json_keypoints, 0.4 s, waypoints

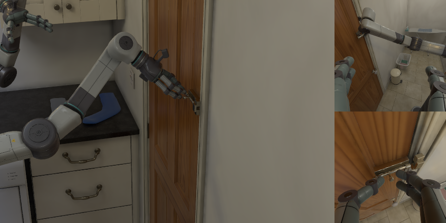R 813 -193 1475, 74 -27 -62, -34 -94 0, 20, tips 0 -19 146, 12 18 147, -12 18 147. L 373 183 1582, 38 -86 -34, -92 -36 -13, 126, tips 0 75 145, 12 -74 147, -12 -74 147. Camera 316 -1763 2224, 25 86 -45, 96 -27 1
{"right": {"points": [724.4, -160.2, 1548.6, 820.2, -173.6, 1474.8, 806.4, -211.4, 1474.7], "thumb": [0.0, -19.3, 145.7], "index": [11.5, 18.1, 147.2], "middle": [-11.5, 18.2, 146.7]}, "left": {"points": [327.0, 285.9, 1622.2, 305.4, 156.4, 1572.1, 440.4, 209.0, 1590.9], "thumb": [0.0, 75.1, 145.4], "index": [11.5, -74.1, 146.5], "middle": [-11.5, -74.1, 146.5]}}

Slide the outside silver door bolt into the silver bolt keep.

{"right": {"points": [724.7, -162.0, 1529.1, 820.3, -176.2, 1455.0, 805.8, -214.5, 1455.0], "thumb": [0.0, -18.9, 145.9], "index": [11.5, 18.0, 146.9], "middle": [-11.5, 18.1, 147.0]}, "left": {"points": [327.9, 287.3, 1621.7, 306.4, 157.9, 1571.6, 441.3, 210.5, 1590.5]}}
